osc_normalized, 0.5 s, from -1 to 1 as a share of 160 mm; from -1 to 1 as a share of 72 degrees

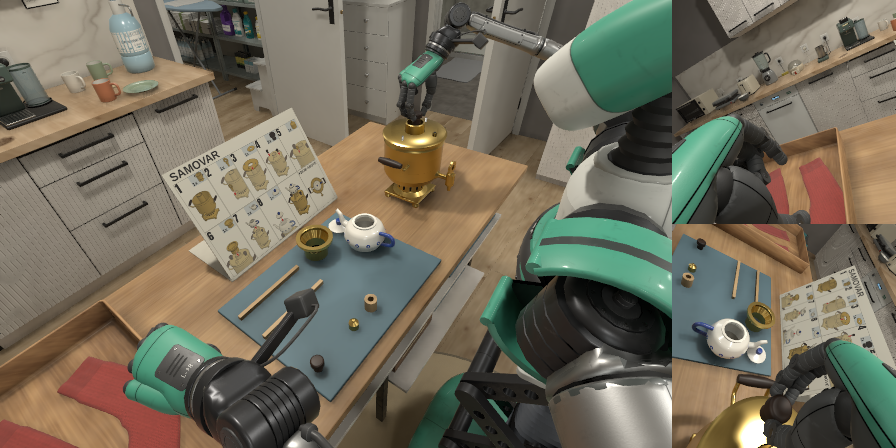R 477 -298 291, 0 0 -100, 44 90 0, 20, tips 15 29 124, 24 63 125, 6 63 125, -10 42 56, -22 41 51. L 413 455 279, 49 -10 -86, -85 -25 -46, 32, tips 16 -14 124, 15 -79 126, 6 -44 74, -10 -40 66, -21 -39 60. Base. Camera 95 520 699, 48 -59 -65, -80 -59 -6

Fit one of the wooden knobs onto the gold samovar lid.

[0.130, -0.634, -0.106, 0.003, -0.004, 0.039, 0.90, 0.000, 0.000, 0.000, 0.000, 0.000, 0.000, 0.000, 0.000, 0.000, 0.000, 0.000, 0.000, 0.000, 0.000, 0.000, 0.000, 0.000, 0.000, 0.000, 0.000, 0.000, 0.33, 0.000, 0.000, 0.000, 0.000, 0.000, 0.000, 0.000, 0.000, 0.000, 0.000, 0.000, 0.000, 0.000, 0.000, 0.000, 0.000, 0.000, 0.000]
